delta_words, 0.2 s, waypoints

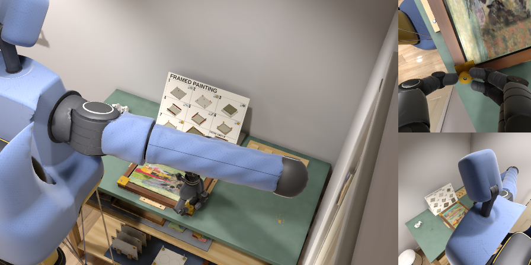R 36 1526 1113, 0 100 -1, 75 1 66, 22, tips 0 -24 157, 15 18 158, -15 24 160. Base. Camera 1571, 3 70 72, 100 -5 0

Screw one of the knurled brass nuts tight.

R right 0 ccw 7 open 1t500499501i500503501m500499500 B500500500
